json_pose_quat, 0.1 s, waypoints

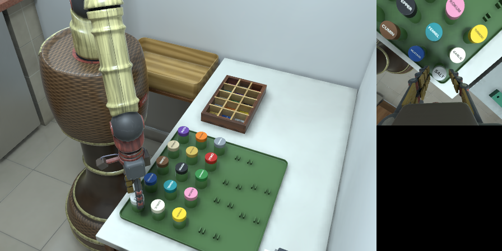R 378 -413 807, 0 0 -100, 66 -75 0, 55. Camera 763 -1011 1702, -26 70 -66, 94 35 0
{"arm": {"position": [0.378, -0.413, 0.807], "rotation": [0.001, -0.936, -0.353, 0.000], "gripper": 0.055}}

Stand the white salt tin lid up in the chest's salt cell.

{"arm": {"position": [0.377, -0.413, 0.802], "rotation": [0.001, -0.937, -0.349, 0.000], "gripper": 0.037}}
